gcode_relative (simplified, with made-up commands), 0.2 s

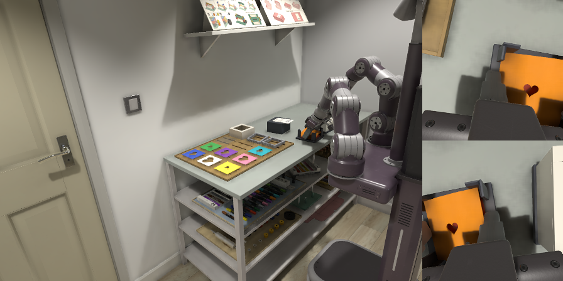R 460 -292 834, 47 4 -88, 7 -100 0, 0. L 456 -181 832, 47 3 -88, 7 -100 0, 0. Base. Camera -347 1185 1445, 72 -58 -37, -65 -75 -8

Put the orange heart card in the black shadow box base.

T1 G91 G1 X0.0 Y-0.5 Z-0.1
